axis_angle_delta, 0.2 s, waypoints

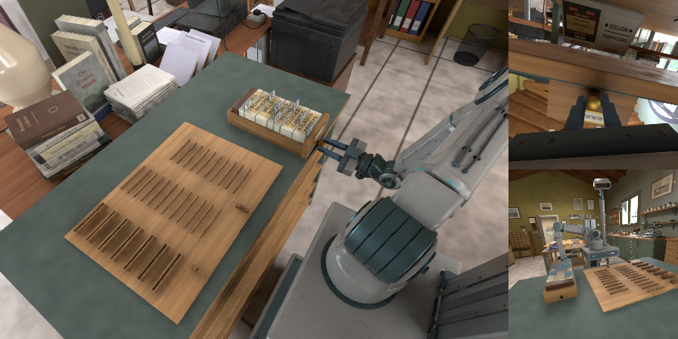R 274 -359 16, 100 -4 1, 4 95 -30, 25. Base. Camera 156 260 697, 32 -50 -81, -86 -52 -2

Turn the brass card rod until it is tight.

position: -0.1 -0.1 -0.1; rotation: -1.00 0.08 -0.05 6.0; gripper: 2.2
base: 0.0 0.0 0.0
